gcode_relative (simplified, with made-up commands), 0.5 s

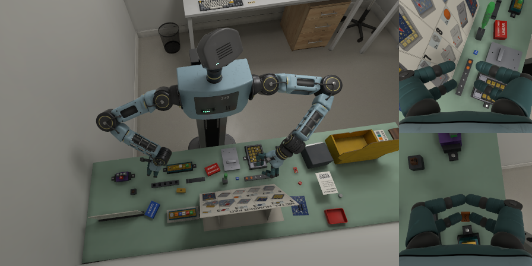R 255 -399 873, -6 -51 -86, -99 13 -1, 0, tips 19 -6 108, 19 7 108, -19 14 109, -19 -14 109. L 382 184 988, 20 -58 -79, -94 -33 0, 29, tips 19 22 109, 19 -23 109, -19 -22 109, -19 23 109. Base. Camera 677 -94 2055, -46 0 -89, 12 99 -6

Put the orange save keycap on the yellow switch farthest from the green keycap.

T1 G91 G1 X1.2 Y27.4 Z7.9 A0.2 B-0.3 C-31.5 S0.0
